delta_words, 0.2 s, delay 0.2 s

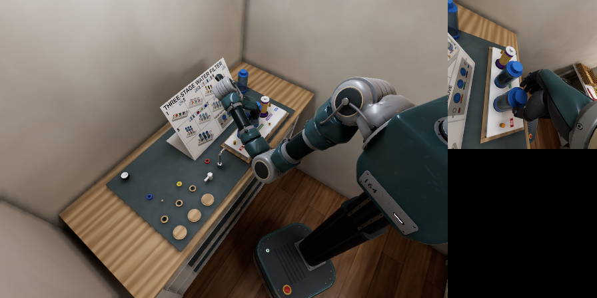R 91 768 709, 0 100 -1, 92 1 39, 49, tips 15 16 124, 21 83 125, 4 76 124, -13 78 122, -27 80 110. Base. Camera 954, 0 82 57, 100 0 0

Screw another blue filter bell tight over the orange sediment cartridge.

R right 2 down 1 ccw 50 close 2t500500500i500494500m500502502r500500500l500500500 B500500500
